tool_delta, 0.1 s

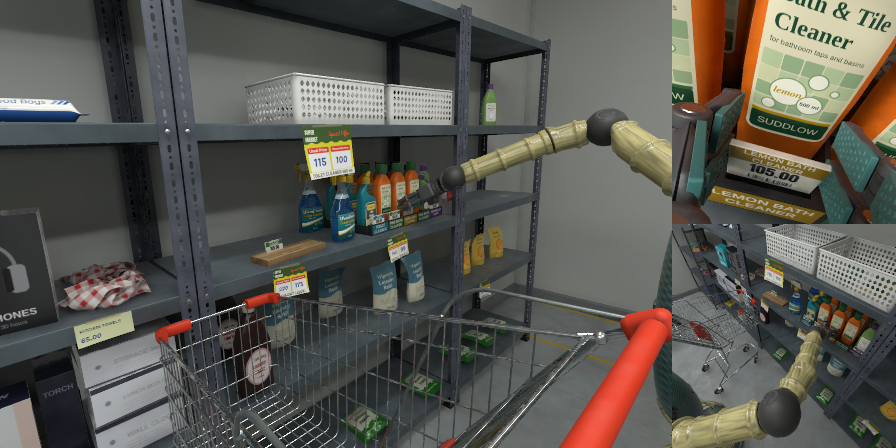R 286 249 1540, -62 49 61, 70 0 71, 65. Base. Camera 709, -1 21 98, 100 4 0

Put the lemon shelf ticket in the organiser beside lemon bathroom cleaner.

R497498503500499500490 B500500500
